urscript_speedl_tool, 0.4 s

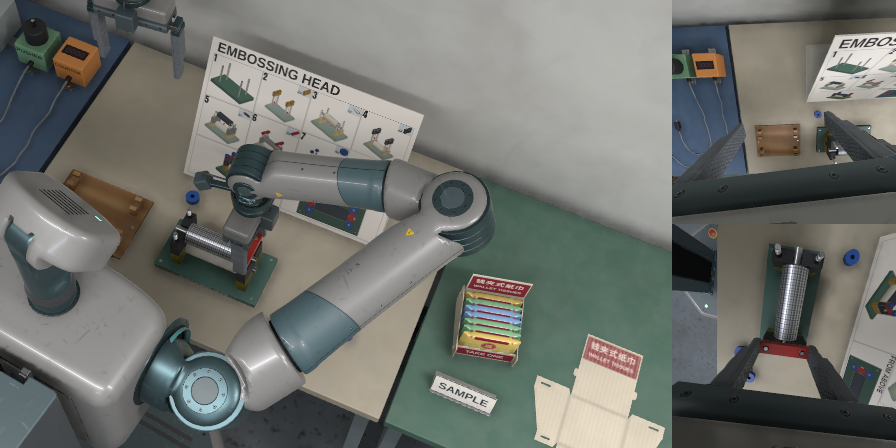R -5 1500 797, 0 100 0, 38 0 93, 75. L -214 1324 1075, 0 100 0, 96 0 -27, 128. Base. Camera 1617, 9 86 49, 99 -10 0

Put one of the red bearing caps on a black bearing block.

speedl(in_tool([-0.001, 0.001, 0.022, 0.00, 0.00, 0.00]), a=5) # right
rq_move(125) # right
speedl(in_tool([0.000, 0.000, 0.000, 0.00, 0.00, 0.00]), a=5) # left
rq_move(0) # left
set_base([0.000, 0.000, 0.000])
